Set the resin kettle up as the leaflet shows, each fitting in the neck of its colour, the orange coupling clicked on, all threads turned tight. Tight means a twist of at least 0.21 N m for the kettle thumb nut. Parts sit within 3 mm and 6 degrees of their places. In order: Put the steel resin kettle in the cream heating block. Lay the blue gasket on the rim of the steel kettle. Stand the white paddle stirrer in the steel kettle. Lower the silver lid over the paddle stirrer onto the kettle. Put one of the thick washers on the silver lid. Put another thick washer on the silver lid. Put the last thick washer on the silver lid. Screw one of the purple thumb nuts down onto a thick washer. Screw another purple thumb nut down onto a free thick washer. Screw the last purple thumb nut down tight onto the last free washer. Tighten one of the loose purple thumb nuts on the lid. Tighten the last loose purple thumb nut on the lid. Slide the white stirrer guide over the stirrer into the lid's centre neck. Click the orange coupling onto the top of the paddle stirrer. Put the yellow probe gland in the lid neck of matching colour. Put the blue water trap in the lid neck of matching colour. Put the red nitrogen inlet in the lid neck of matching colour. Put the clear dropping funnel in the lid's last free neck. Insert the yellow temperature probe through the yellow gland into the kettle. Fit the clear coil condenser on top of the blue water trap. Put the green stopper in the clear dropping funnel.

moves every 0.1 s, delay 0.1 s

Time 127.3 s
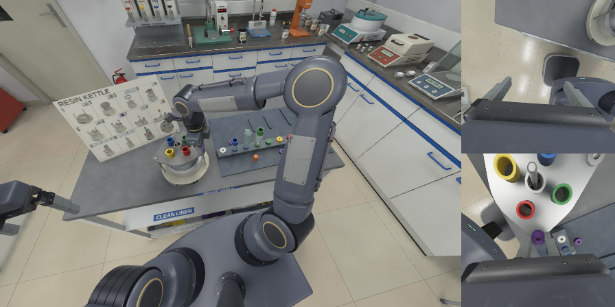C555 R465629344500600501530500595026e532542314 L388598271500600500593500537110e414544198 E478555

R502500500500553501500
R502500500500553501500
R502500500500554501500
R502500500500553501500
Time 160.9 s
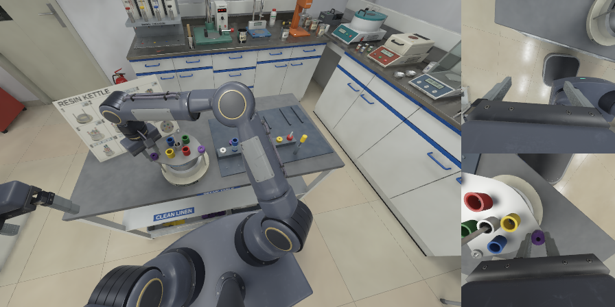C555 R421628335500600499425499433026e498559324 L388598271500600500593500537110e414544197 E478555

R501499500500552500500
R501499500500553500500
R502499500500553500500
R502499500500553500500
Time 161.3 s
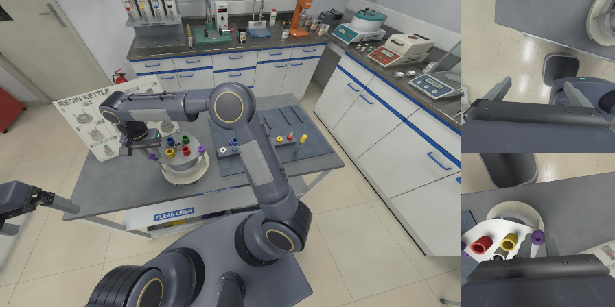C555 R420628335499600500400499505026e497556320 L388598271500600500593500537110e415544197 E478555

R502499500500553500500
R502499500499553500500
R502499500499552499500
R503499500499552499500
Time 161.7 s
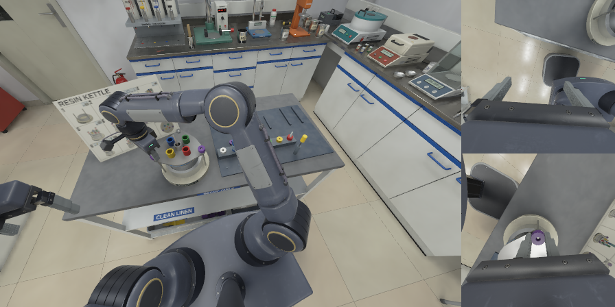C555 R420628335499600500433500574026e495554315 L388598271500600500593500537110e415544197 E478555

R503499499500552499500
R503499499499553499500
R503499499499553499500
R503499499499552499500
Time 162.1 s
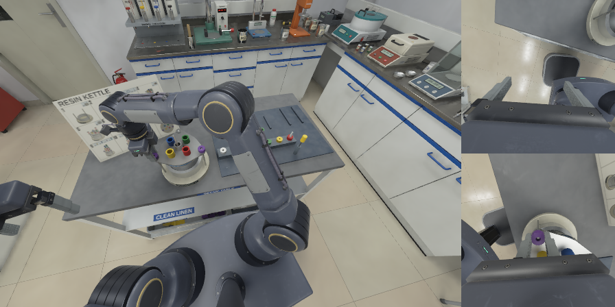C555 R420628335499600500505500600026e493551310 L388598271500600500593500537110e415544197 E478555

R503499499499552499500
R503499498499553499500
R503499498499553499500
R503499498498552500500
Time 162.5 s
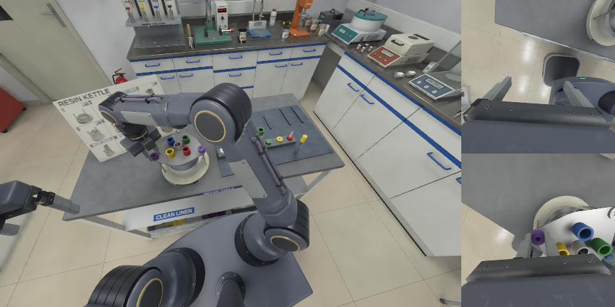C555 R420628335499600501574500567026e491550304 L388598271500600500593500537110e415544197 E478555

R503499498498553500500e492499485
R503499498499553500500
R502499497499553500500
R502499497499552500500
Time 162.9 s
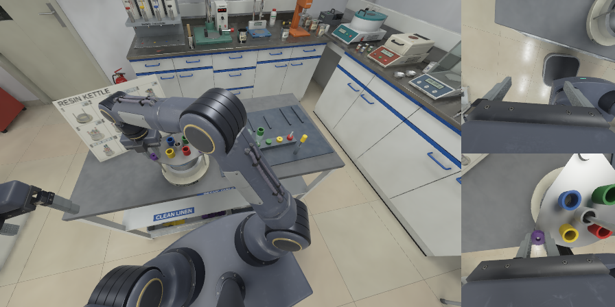C555 R421628335500600500600500495026e488549298 L388598271500600500593500537110e415544197 E478555

R502499497499552500500
R502499497499551500500
R501499498499551500500
R501499498499553500500
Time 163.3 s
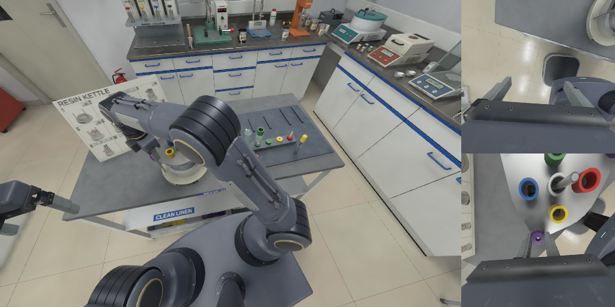C555 R421628335500600500568500426026e484550293 L388598271500600500593500537110e415544197 E478555

R501499498499553500500
R501499498499552500500
R501499498499552500500
R501499498499553500500
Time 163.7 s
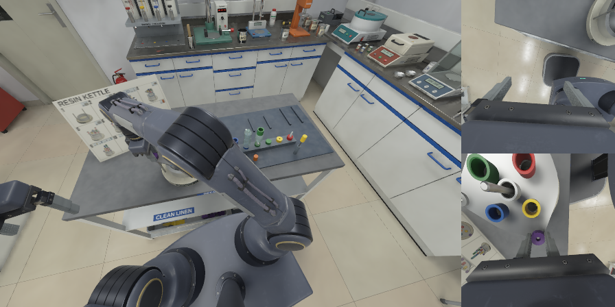C555 R421628335500600500495500400026e481551287 L388598271500600500593500537110e414544197 E478555

R501499499499548500500
R501499499499530500500
hold
hold
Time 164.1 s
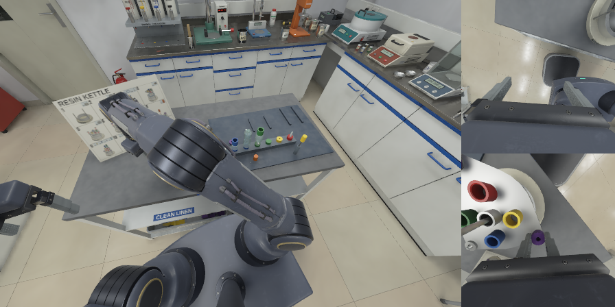C555 R421628335500600500450500413026e478552285 L388598271500600500593500537110e414544198 E478555

hold
R501499499500500500510
hold
hold
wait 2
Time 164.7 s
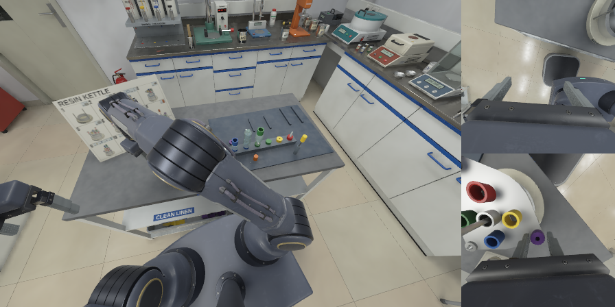C555 R421628335500600500450500413036e478552284 L388598271500600500593500537110e415544198 E478555

hold
R502499500500488500500
R501499500500467500500
R501499500500453501500
R501499499500448501500
